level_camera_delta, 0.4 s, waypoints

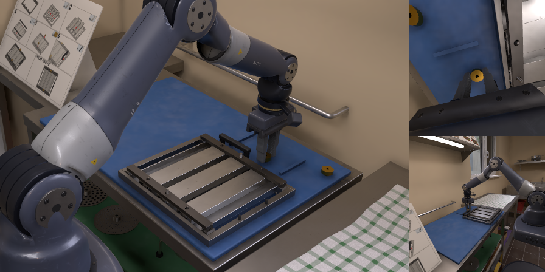R 180 660 1033, 1 100 0, -72 1 -70, 27. Base. Camera 694, 3 51 86, 100 -5 0

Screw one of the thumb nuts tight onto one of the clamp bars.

R490453494501478500489
